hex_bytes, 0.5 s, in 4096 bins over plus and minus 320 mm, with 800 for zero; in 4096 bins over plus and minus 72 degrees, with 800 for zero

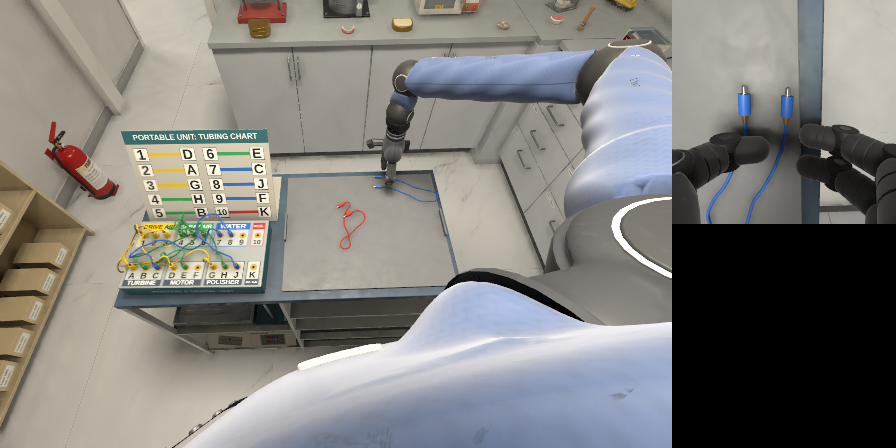R 181 867 738, 1 100 0, 7 0 100, 24, tips 0 -24 158, 15 22 160, -15 22 160. Base. Head -25 58. Camera 905, 0 85 52, 100 0 0

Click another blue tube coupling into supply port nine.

83380989B8007FC7E8D73800800800800800800800800800800800800800800
